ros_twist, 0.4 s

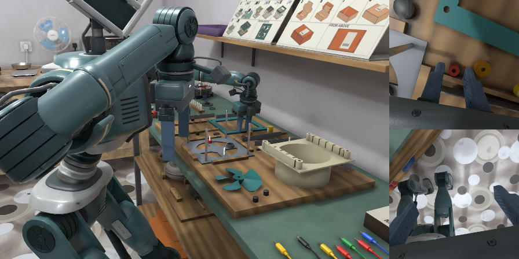R 299 -268 1099, 0 0 -100, 0 -100 0, 110. L 395 517 868, -10 14 -99, 78 62 0, 28. Base. Camera 441 -858 1333, -17 93 -33, 98 18 1

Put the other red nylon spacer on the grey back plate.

right_twist: {linear: {x: 0.000, y: 0.000, z: 0.000}, angular: {x: 0.00, y: 0.00, z: 0.00}}
right_gripper: {position: 0.110}
left_twist: {linear: {x: 0.002, y: 0.002, z: -0.067}, angular: {x: -0.01, y: -0.02, z: 0.02}}
left_gripper: {position: 0.031}
cmd_vel: {linear: {x: 0.000, y: 0.000}, angular: {z: 0.000}}
